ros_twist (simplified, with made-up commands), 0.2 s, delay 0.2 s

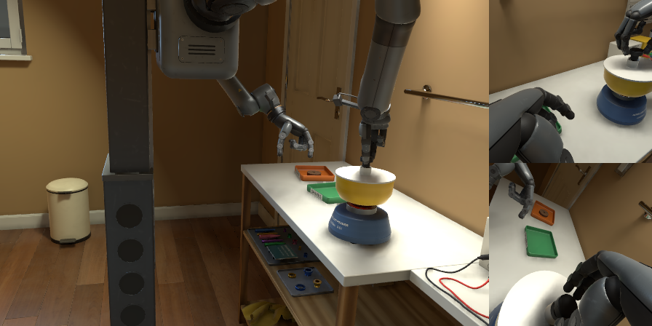R 496 -63 980, 1 -1 -100, 56 83 0, 36, tips 17 20 123, 26 73 125, 6 73 125, -13 40 64. L 388 190 929, -15 -52 -84, -98 17 7, 53, tips 17 1 124, 28 -93 125, 6 -44 75, -13 -40 67. Base. Camera -82 -1092 1248, 23 94 -25, 97 -22 3

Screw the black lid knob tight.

right_twist: {linear: {x: -0.002, y: 0.003, z: -0.001}, angular: {x: -0.01, y: 0.00, z: 2.08}}
right_gripper: {position: 0.036}
right_thumb: {thumb_x: 0.000, thumb_y: 0.000, thumb_z: 0.000}
right_index: {index_x: 0.000, index_y: 0.000, index_z: 0.000}
right_middle: {middle_x: 0.000, middle_y: 0.000, middle_z: 0.000}
right_ring: {ring_x: 0.000, ring_y: 0.000, ring_z: 0.000}
left_twist: {linear: {x: 0.000, y: 0.000, z: 0.000}, angular: {x: 0.00, y: 0.00, z: 0.00}}
left_gripper: {position: 0.053}
left_thumb: {thumb_x: 0.000, thumb_y: 0.000, thumb_z: 0.000}
left_index: {index_x: 0.000, index_y: 0.000, index_z: 0.000}
left_middle: {middle_x: 0.000, middle_y: 0.000, middle_z: 0.000}
left_ring: {ring_x: 0.000, ring_y: 0.000, ring_z: 0.000}
cmd_vel: {linear: {x: 0.000, y: 0.000}, angular: {z: 0.00}}
